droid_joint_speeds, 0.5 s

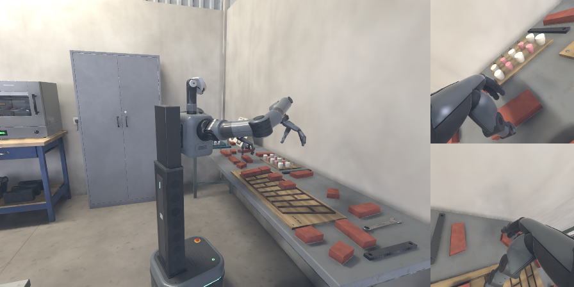R joints 46 94 -25 105 -114 99 -105, 519 -399 252, -1 0 -100, 57 -82 0, 96, tips 17 -13 122, 29 106 123, 6 107 125, -18 107 121. L joints 81 63 -95 117 46 -47 72, 583 74 64, -1 -1 -100, -94 35 0, 64, tips 16 -6 124, 27 -87 125, 6 -87 125, -13 -40 66. Torso joints 635. Base. Camera -568 -1238 530, 53 82 -22, 84 -54 1

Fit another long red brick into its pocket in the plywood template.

[0.00, 0.00, 0.00, 0.00, 0.00, 0.00, 0.00, 0.00, 0.000, 0.000, 0.000, 0.000, 0.000, 0.000, 0.000, 0.000, 0.000, 0.000, 0.000, 0.000, -0.01, 0.00, 0.00, 0.00, -0.02, -0.01, 0.01, 0.33, 0.000, 0.000, 0.000, 0.000, 0.000, 0.000, 0.000, 0.000, 0.000, 0.000, 0.000, 0.000, 0.000, 0.000, 0.000, 0.000]
